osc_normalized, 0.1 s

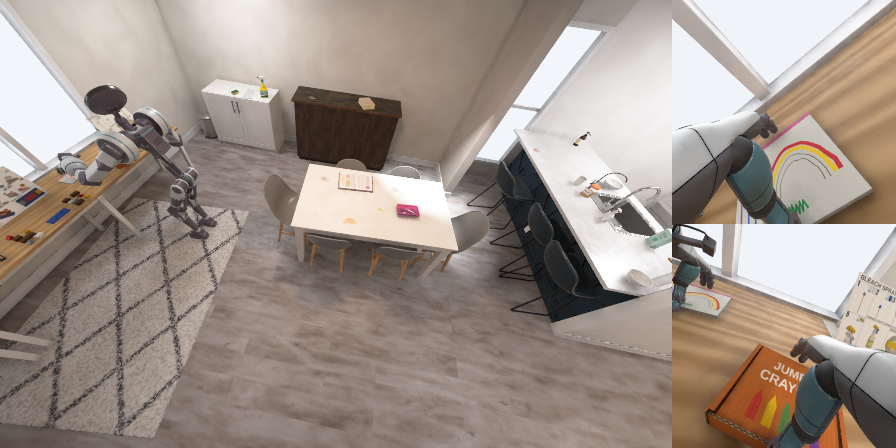R 673 -170 42, 5 15 -99, 96 -29 1, 119, tips 22 -36 137, 30 152 138, 6 152 139. L 948 126 9, 1 11 -99, -100 -6 -2, 119, tips 21 37 136, 30 -152 138, 5 -153 138. Base. Camera -1712 1361 1660, 4 -61 -79, -98 -17 8

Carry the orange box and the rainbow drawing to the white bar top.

[0.000, 0.000, 0.000, 0.000, 0.000, 0.000, -1.00, 0.001, -0.048, -0.028, -0.006, 0.033, -0.016, 0.000, 0.022, -0.011, 0.000, 0.000, 0.000, 0.000, 0.000, 0.000, -1.00, 0.000, 0.000, 0.000, 0.000, 0.010, 0.008, 0.000, 0.000, 0.000, 0.000, 0.000, 0.000]
